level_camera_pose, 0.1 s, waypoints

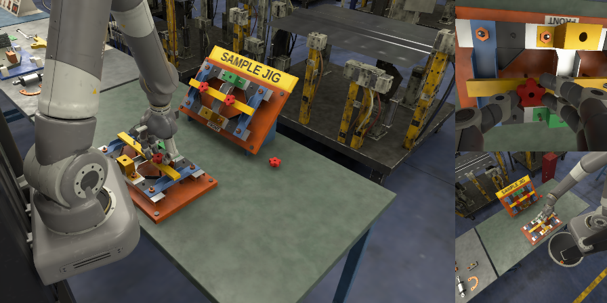R -207 698 913, -10 99 10, -68 -14 72, 31, tips 0 -29 176, 30 20 178, 0 26 178, -30 124 157. Base. Camera 812, 1 60 80, 100 -1 0
R448674478490599510432486572031t500500500i500500500m500500500r500500500 B500500500

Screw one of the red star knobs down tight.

R449674478493599512452486587033i500492500
